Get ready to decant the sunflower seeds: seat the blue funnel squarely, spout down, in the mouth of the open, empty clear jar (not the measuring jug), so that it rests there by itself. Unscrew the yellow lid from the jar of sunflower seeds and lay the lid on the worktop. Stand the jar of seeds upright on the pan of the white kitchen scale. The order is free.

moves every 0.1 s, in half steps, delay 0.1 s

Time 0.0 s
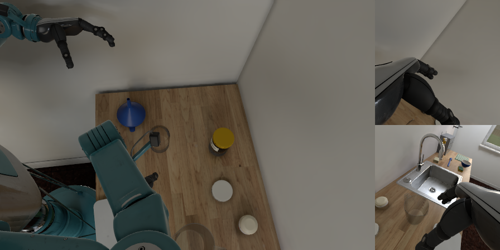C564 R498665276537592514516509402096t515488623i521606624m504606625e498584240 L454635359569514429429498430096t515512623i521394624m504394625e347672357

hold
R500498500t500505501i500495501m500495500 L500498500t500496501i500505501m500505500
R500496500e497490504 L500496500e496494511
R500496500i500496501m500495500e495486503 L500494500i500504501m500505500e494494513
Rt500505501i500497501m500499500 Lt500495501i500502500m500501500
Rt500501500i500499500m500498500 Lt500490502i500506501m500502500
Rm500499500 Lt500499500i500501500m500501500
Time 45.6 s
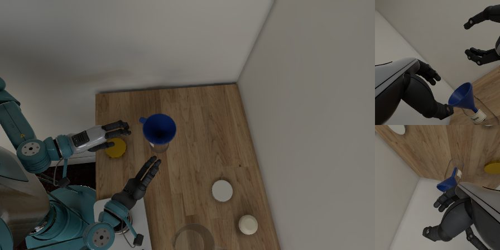C564 R497679302559452565502581558049t515514624i521579625m504579626e439670192 L467690325559573535434568468059t515490624i521416626m504416625e370678353

R506484499
hold
hold
hold
hold
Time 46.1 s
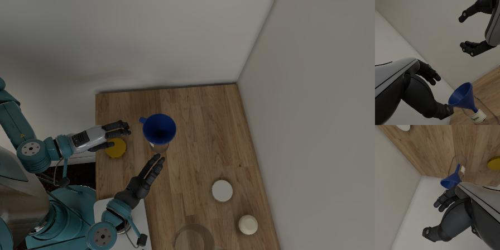C564 R498675301559452565502581559050t515514624i521579625m504579626e442668191 L467690325559573535434568468059t515490624i522416626m504416625e370678353

hold
hold
hold
hold
hold
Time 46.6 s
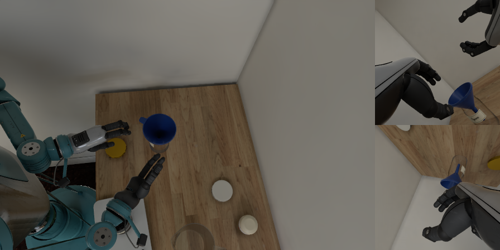C564 R498675301559452565502581559050t515514624i521579625m504579626e442668191 L467690325559573535434568468059t515490624i522416626m504416625e370678353

hold
hold
hold
hold
hold
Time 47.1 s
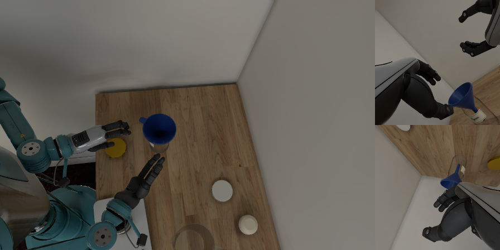C564 R498675301559452565502581559050t515514624i521579625m504579626e442668191 L467690325559573535434568468059t515490624i521416626m504416625e370678353

done
